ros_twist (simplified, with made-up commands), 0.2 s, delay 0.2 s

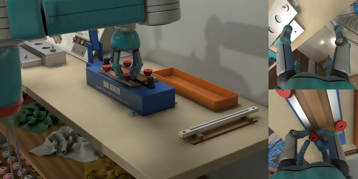R 455 -144 92, 0 0 -100, 24 -97 0, 30, tips 0 -22 123, 21 0 123, 0 22 123, -23 0 123. L 340 336 191, 0 0 -100, 0 -100 0, 126, tips 0 73 123, 73 0 123, 0 -73 123, -73 0 123. Camera -275 -1090 495, 58 73 -35, 78 -63 -2

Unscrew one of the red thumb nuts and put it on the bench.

right_twist: {linear: {x: 0.000, y: 0.000, z: 0.000}, angular: {x: 0.00, y: 0.00, z: 0.10}}
right_gripper: {position: 0.019}
right_thumb: {thumb_x: 0.000, thumb_y: -0.003, thumb_z: 0.000}
right_index: {index_x: -0.011, index_y: 0.000, index_z: 0.000}
right_middle: {middle_x: 0.000, middle_y: -0.007, middle_z: 0.000}
right_ring: {ring_x: 0.010, ring_y: 0.000, ring_z: 0.000}
left_twist: {linear: {x: 0.000, y: 0.000, z: 0.000}, angular: {x: 0.00, y: 0.00, z: 0.00}}
left_gripper: {position: 0.126}
left_thumb: {thumb_x: 0.000, thumb_y: 0.000, thumb_z: 0.000}
left_index: {index_x: 0.000, index_y: 0.000, index_z: 0.000}
left_middle: {middle_x: 0.000, middle_y: 0.000, middle_z: 0.000}
left_ring: {ring_x: 0.000, ring_y: 0.000, ring_z: 0.000}
